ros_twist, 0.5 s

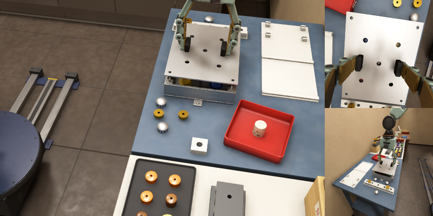R 902 65 101, 0 0 -100, -100 0 0, 117. Camera 916 -806 782, -10 66 -74, 99 17 1

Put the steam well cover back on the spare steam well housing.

twist: {linear: {x: 0.001, y: 0.000, z: -0.025}, angular: {x: 0.00, y: 0.00, z: 0.00}}
gripper: {position: 0.108}
